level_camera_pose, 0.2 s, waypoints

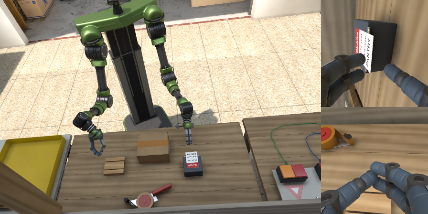R -526 1241 704, 11 68 -72, -99 0 -15, 0, tips 0 -5 144, 12 4 146, -12 3 146. L 35 1394 835, 1 42 -91, -1 91 42, 24, tips 0 21 145, 12 -20 147, -12 -20 147. Base. Camera 2273, -9 76 64, 99 12 0
R368810426511568428401500485000t500500500i500500500m500500500 L509849459501542409499591542024t500500500i500500500m500500500 B500500500

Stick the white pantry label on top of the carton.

Ri500500499 L508848459501542409499591542024t500501500i500499500
